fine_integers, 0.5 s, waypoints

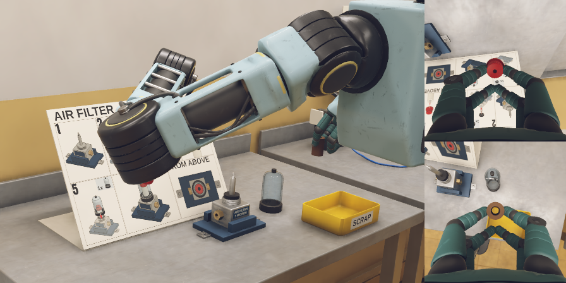R 410 -199 194, 39 11 -91, 26 -97 -1, 19, tips 18 -17 131, 19 18 131, -19 6 127, -19 -6 127. L 484 251 187, 37 1 -93, 5 100 4, 20, tips 18 18 131, 19 -19 131, -19 -6 127, -19 5 127. Base. Camera -535 913 585, 75 -61 -27, -62 -78 6
41023,-19929,19416,-29879,-3912,-6360,1914,1826,-1724,13080,1857,1810,13096,-1857,594,12685,-1857,-590,12688,48366,25114,18744,772,27574,357,2023,1809,1761,13065,1857,-1882,13103,-1857,-622,12669,-1857,538,12679,0,0,0

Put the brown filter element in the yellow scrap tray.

38930,-25405,10675,-30472,-1798,-6463,443,1828,-366,12595,1857,-278,12199,-1857,-172,12328,-1857,177,12331,48440,25112,18719,765,27581,367,562,1807,349,12560,1957,609,12005,-1857,262,12249,-1857,-425,12194,3,-10,0
